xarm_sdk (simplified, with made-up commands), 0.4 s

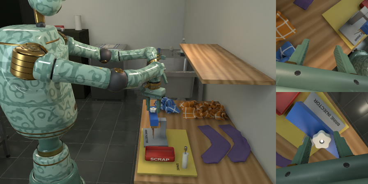R 536 12 186, 0 0 -100, -76 65 0, 48. L 639 267 241, 28 -54 -79, -89 -46 0, 56. Base. Camera 312 -1067 696, 12 93 -35, 99 -13 0
right.set_servo_cartesian([536.2, 11.5, 186.3, 180.0, -0.1, -130.5])
right.set_gripper_position(374)
left.set_servo_cartesian([639.5, 267.5, 241.5, 179.8, -37.5, -62.4])
left.set_gripper_position(431)
base.move(0.0, 0.0, 0.0)

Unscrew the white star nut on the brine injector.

right.set_servo_cartesian([535.8, 11.8, 186.5, 180.1, -0.1, -141.6])
right.set_gripper_position(3)
left.set_servo_cartesian([639.4, 267.6, 241.5, 179.8, -37.5, -62.4])
base.move(-0.1, 0.0, 0.0)
